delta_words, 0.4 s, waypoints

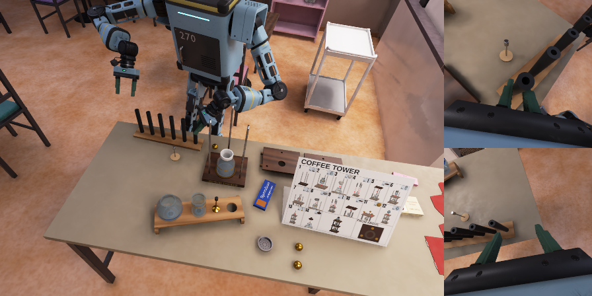R -442 778 1048, -11 82 -56, -98 0 20, 70. L -90 888 912, -60 76 -24, -37 0 93, 20. Base. Camera 993, 4 74 67, 100 -5 0

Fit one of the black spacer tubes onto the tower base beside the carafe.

R tipaway 0 L up 28 ccw 1 close 10 B500500500
